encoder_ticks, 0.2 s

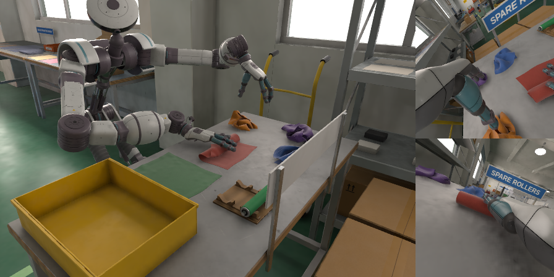R joints 97 35 -89 112 0 -69 99, 786 27 809, 46 20 -86, 88 -5 46, 34, tips 72 128 91, 38 177 119, 6 189 127. L joints 112 52 -65 102 59 -85 50, 822 263 1042, -1 0 -100, -100 -7 1, 119, tips 22 14 152, 30 -130 154, 6 -130 154. Torso joints 369. Base. Camera 1516 -961 1465, -56 71 -42, 78 62 1
3146,2444,1032,3318,2043,1263,3172,34,72,128,91,38,177,119,6,189,127,3317,2638,1312,3212,2717,1086,2612,119,22,14,152,30,-130,154,6,-130,154,369,0,0,2048

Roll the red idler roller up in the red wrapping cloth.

3148,2438,1038,3296,2054,1279,3165,33,72,127,93,38,177,119,6,189,126,3317,2638,1312,3211,2717,1086,2612,119,22,14,152,30,-130,154,6,-130,154,369,0,0,2048
